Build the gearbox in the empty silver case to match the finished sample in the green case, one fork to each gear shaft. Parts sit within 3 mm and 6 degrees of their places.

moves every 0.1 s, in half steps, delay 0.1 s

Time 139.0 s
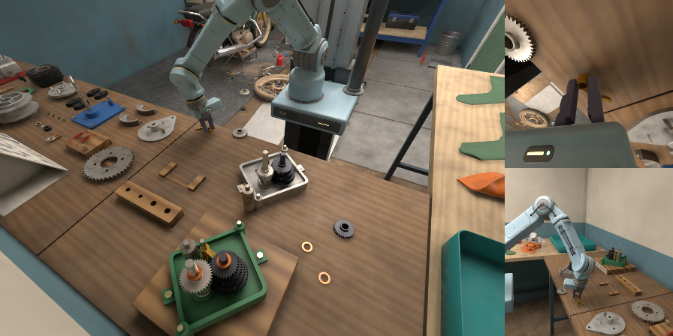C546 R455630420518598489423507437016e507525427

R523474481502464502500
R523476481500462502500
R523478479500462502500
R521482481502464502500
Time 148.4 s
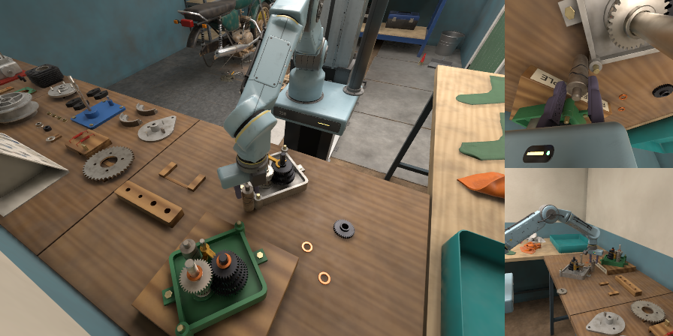C546 R496618340500600500594500535034e525534409

hold
hold
R500500500500500500466
hold
hold
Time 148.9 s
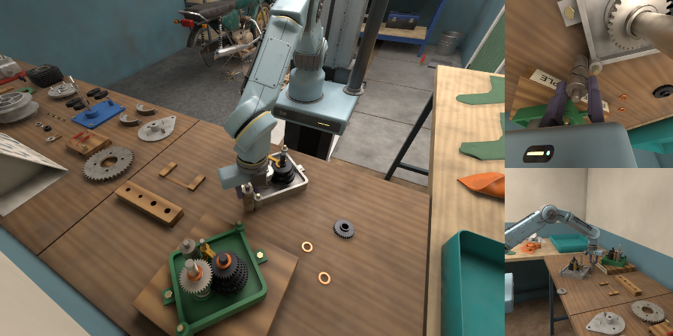C546 R496619340500600500594500535029e525535408

hold
hold
hold
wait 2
R500474500
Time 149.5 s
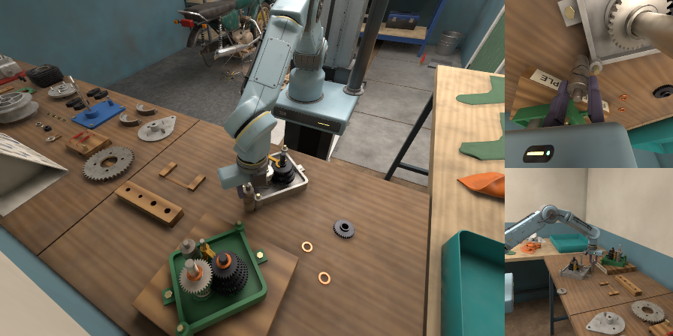C546 R496619340500600500594500535028e525535408

R500444500e512478512
R500416502e517470517
R500402504500504502500
R500398510500514502500
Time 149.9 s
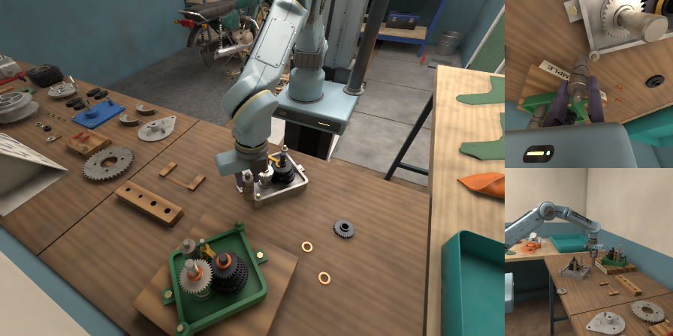C546 R496606340500600500594500535028e527531411

R503406518500524500500
R505428522500532500500
R503448524500534500500
R503464524500534500500
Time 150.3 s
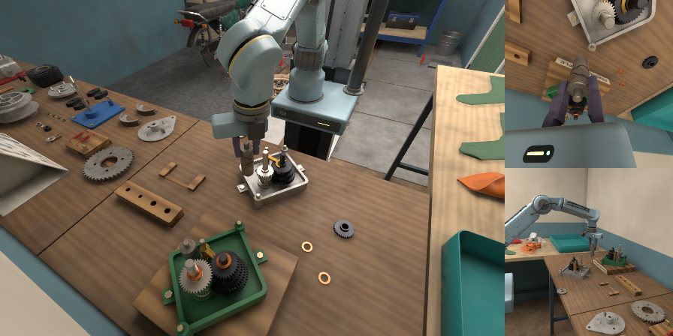C546 R497587344500600500599500516028e531523416

R505476524500536500500
R505482524500536500500
R503486526500534500500
R503490526500534500500
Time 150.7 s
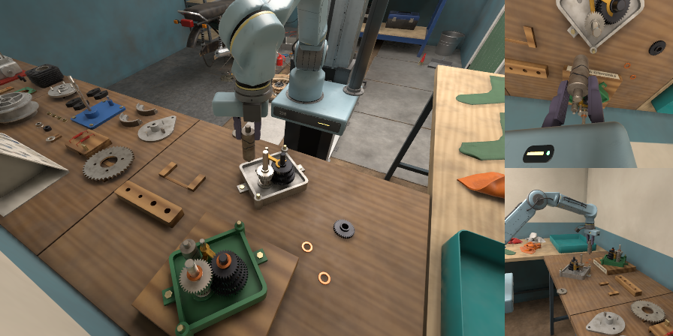C546 R498582349500600500599500488028e534517421

R505494526500536500500
R505496524500536500500
R503496526500536500500
R503500526502534500500
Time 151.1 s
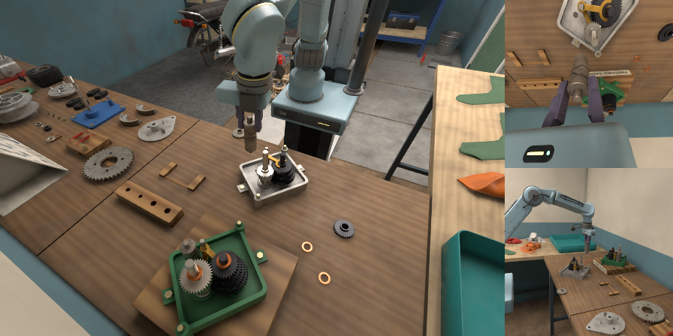C546 R498581355500600500592500462028e537513425

R505502524502534500500
R503508524500536500500
R503512526500536500500
R505520526500534500500
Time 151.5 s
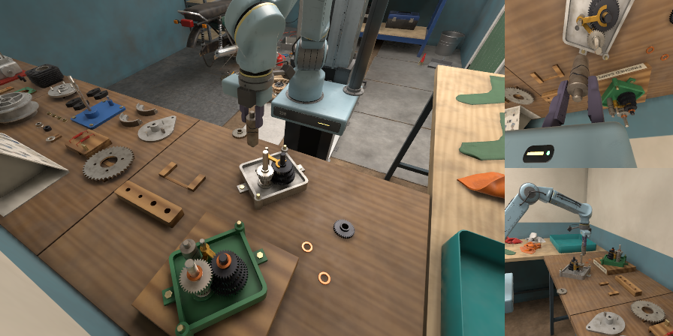C546 R499583360500600500579500438028e540510428

R505532524500534500500
R503552524500532500500
R503572522502530500500
R502588514502520500500
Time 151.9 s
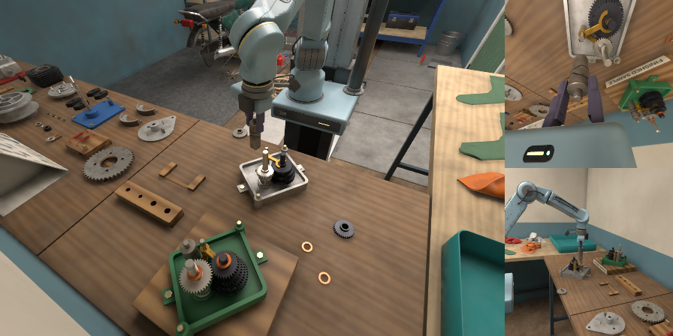C546 R500592366500600500560500420028e542509429

R502594506500512502500
R500576502
R500554502
R500528502
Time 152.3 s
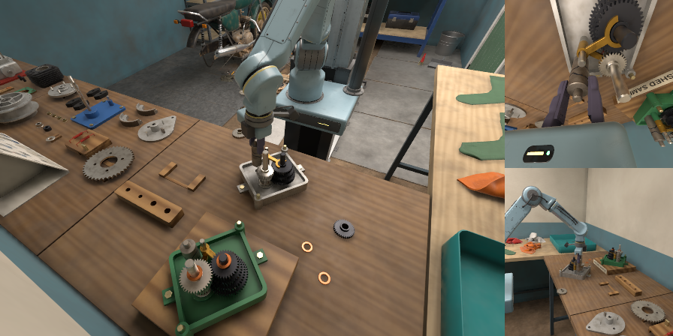C546 R500610367499600500553500415028e541514423

Re504506492
hold
hold
R500500500500500498500
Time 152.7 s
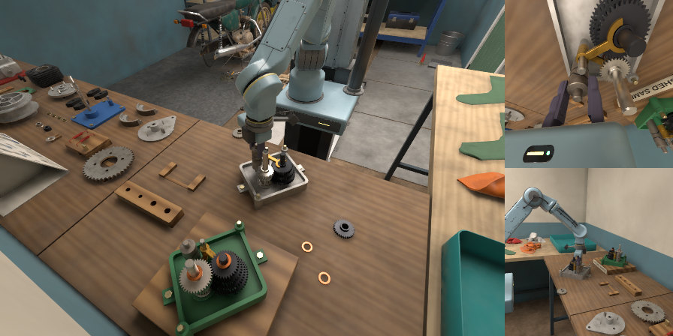C546 R501613367499600500554500416028e542515421

R500502500
R500504500498498498500
R502506500
R500508500500500500500
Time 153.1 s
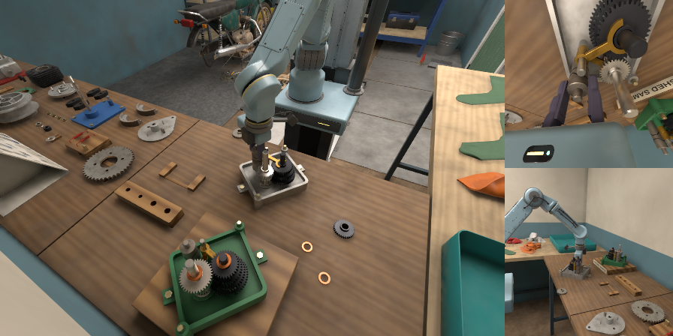C546 R501614367501600499554499416028e541516421

R500512500
R500512500
R500508500
hold
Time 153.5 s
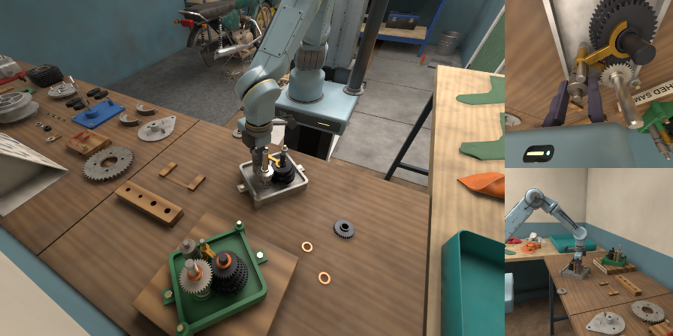C546 R501616367501600499554499416028e540517420

R500500500
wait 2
R500500500500500500510
R502500498500500500506
hold
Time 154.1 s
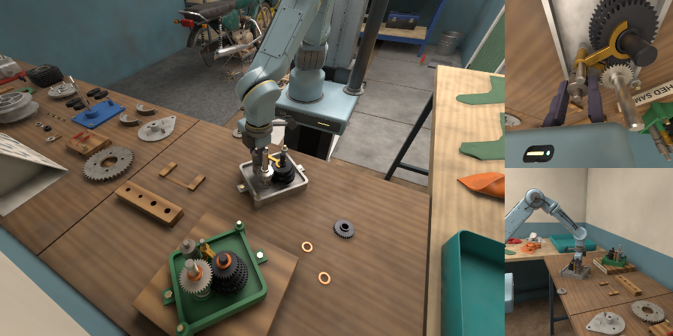C546 R501617367501600499554499416031e540517420

hold
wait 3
R500472500
R498444504
R491430528502504498500
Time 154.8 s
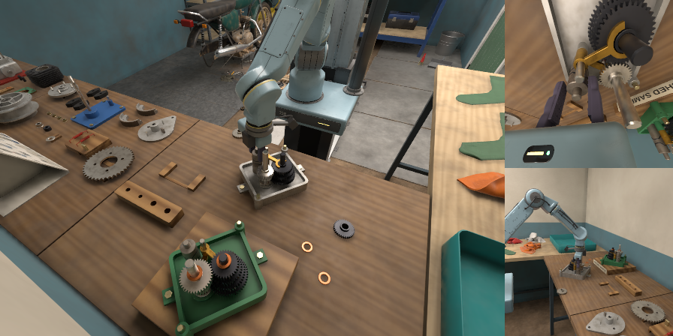C546 R501615367501600499554499416034e541516421

R484436553504510496500
R474476575504516494500
R471520589506518492500
R471548591506518492500
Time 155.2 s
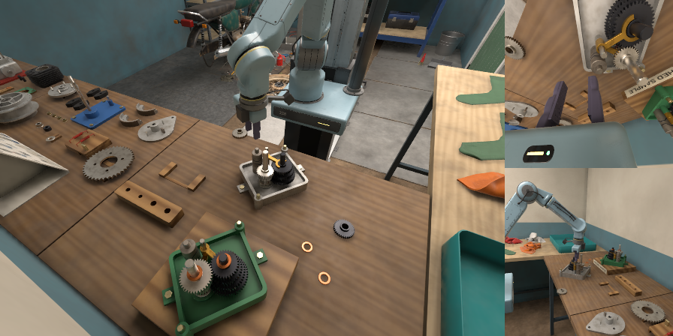C546 R498603378503600501548499412034e540509430

R473556587504518494500
R471560589504518492500
R471562589504516492500
R471560587504516492500
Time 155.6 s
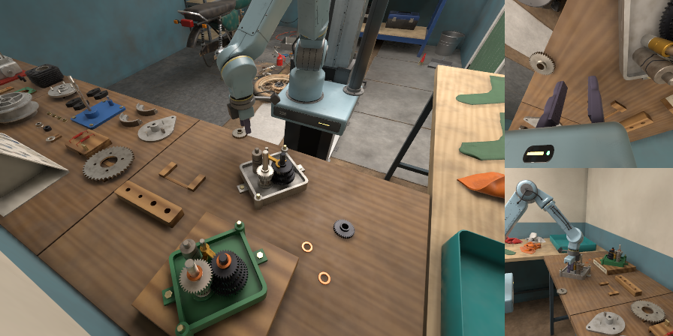C546 R491615397510599503535499406034e533508433

R475556581504516494500
R478546567504514494500
R484534551502510496500
R491518526
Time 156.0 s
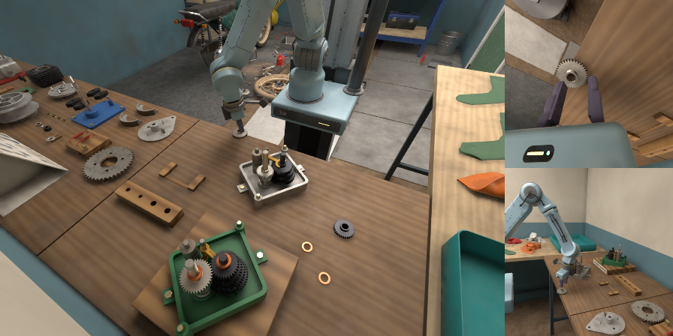C546 R486627415516599504524500403034e522511433

R498504508500502500500
hold
hold
R500510498502500500494
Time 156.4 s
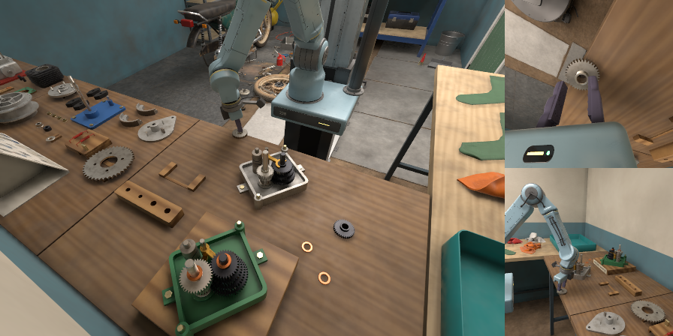C546 R485629418517599504522500402034e520512434

R500520498
R500520498500500500500
R500512500
hold
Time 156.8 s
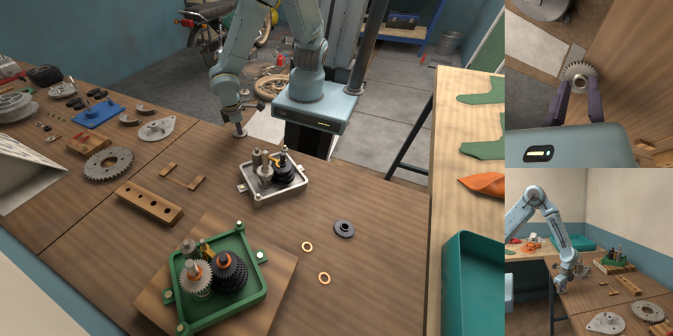C546 R485632418517599504521501402028e519514432

R500502500
hold
hold
R500500500500500500472
hold
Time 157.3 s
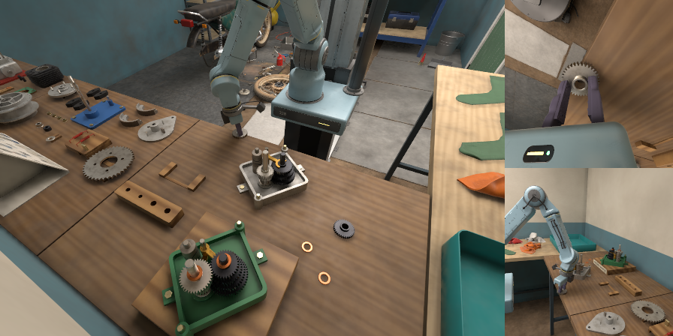C546 R485633418516599504522500402028e518514432

hold
hold
hold
hold
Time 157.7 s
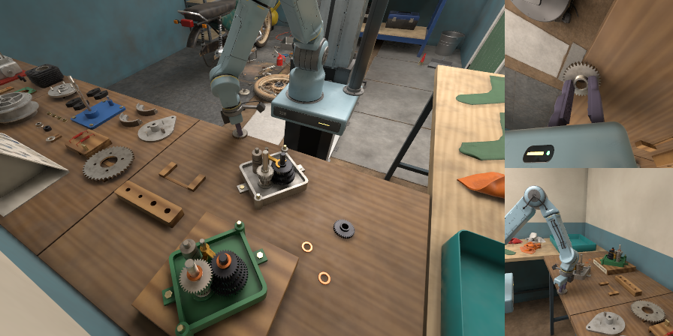C546 R485633418516599504522501402022e518514432

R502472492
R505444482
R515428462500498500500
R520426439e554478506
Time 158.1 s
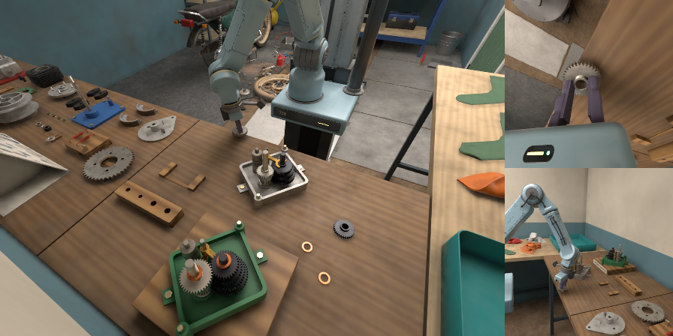C546 R485627416516599504522500402022e522511434

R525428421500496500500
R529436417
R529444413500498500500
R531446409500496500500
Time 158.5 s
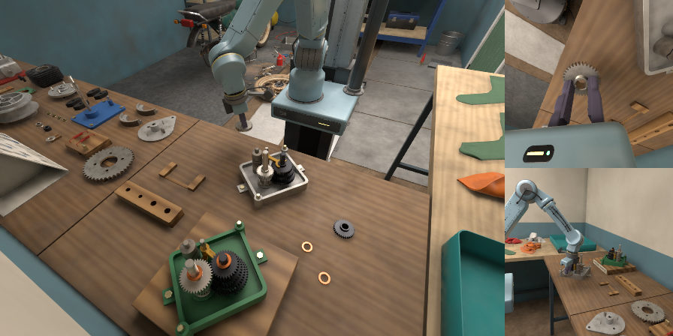C546 R490613403516599504524500403022e532508434

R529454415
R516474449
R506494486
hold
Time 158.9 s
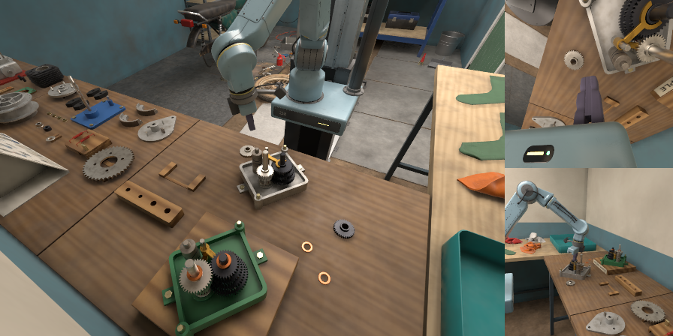C546 R496602384516599505525501403000e537509431

R500502500500500500528
R498516504
R494536512500502500500
R491558520
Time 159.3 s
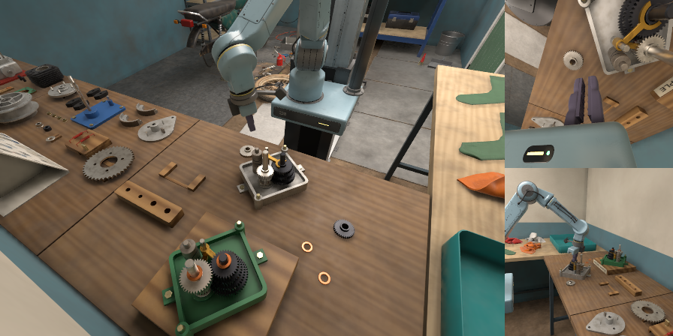C546 R496603384516599505525501403013e537509430

R491572524500502500500
R489580526500504500500
R489580526498504500500
R491566522
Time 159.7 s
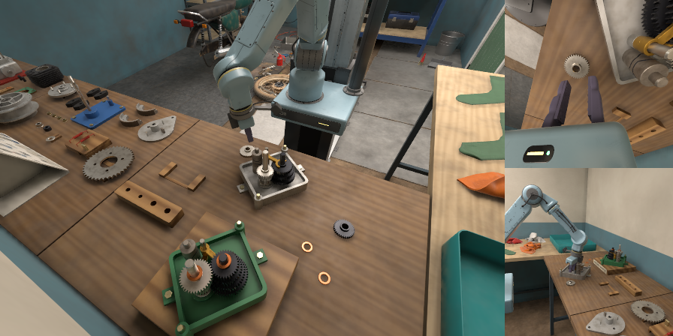C546 R494618389516599505523501403028e532514426

R495546516500502500500
R496524510
R498508504
hold
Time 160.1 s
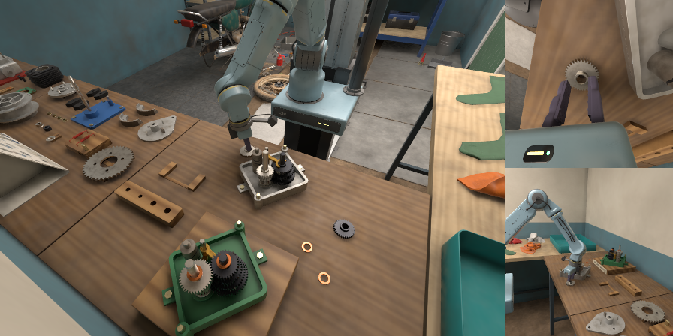C546 R492629393516599504522500402028e528518423

hold
R500510500
R500520500
R500518498
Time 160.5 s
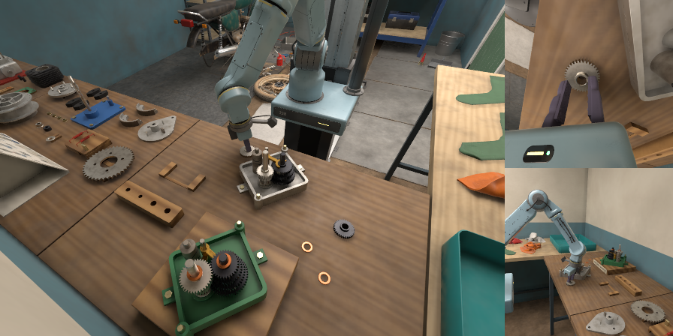C546 R492631393516599504522500402028e528518422

R500510498
R500504500
hold
hold
